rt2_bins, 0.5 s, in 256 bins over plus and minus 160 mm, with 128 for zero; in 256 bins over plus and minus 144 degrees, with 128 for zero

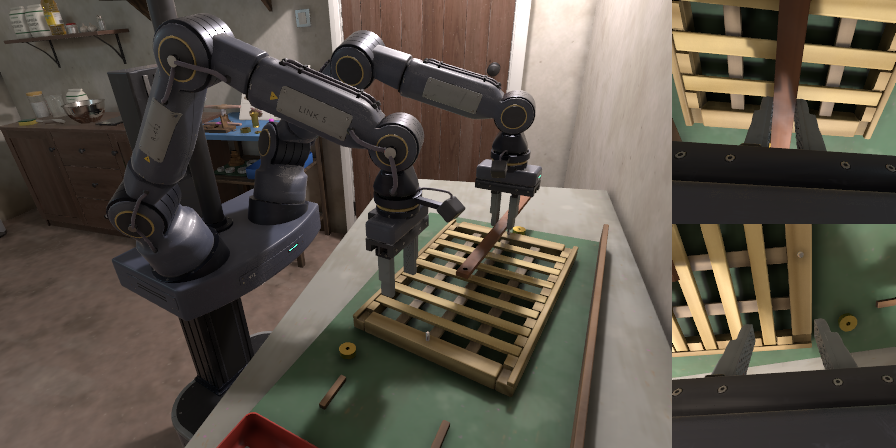R 543 -73 119, 0 0 -100, -4 -100 0, 60. L 619 236 94, 0 0 -100, -100 4 0, 21. Base. Camera 804 -559 506, -55 70 -46, 81 58 -9

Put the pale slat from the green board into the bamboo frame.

0 129 97 133 128 128 128 117 124 30 118 128 128 128 235 128 128 128
